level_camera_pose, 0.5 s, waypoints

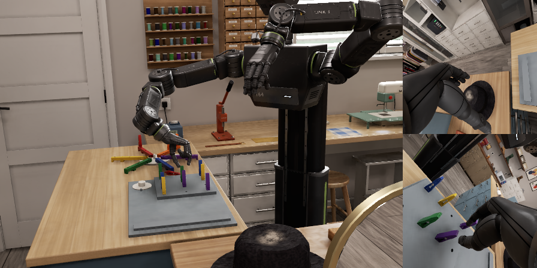R -78 452 1390, 16 96 -22, 98 -13 16, 12, tips 12 22 105, 13 57 106, 5 37 62, -8 33 56, -18 33 50. L 144 162 1119, 0 100 0, 63 0 77, 81, tips 13 10 103, 18 -89 104, 3 -90 105, -11 -90 102, -24 -88 86. Base. Camera 557, -1 24 97, 100 4 0
R480613597516596478598487516012t500500500i500500500m500500500r500500500l500500500 L536541530500600500563500577081t500500500i500500500m500500500r500500500l500500500 B500500500

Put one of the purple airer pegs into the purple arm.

R480623598516596478598488516012i499501499 L536540530
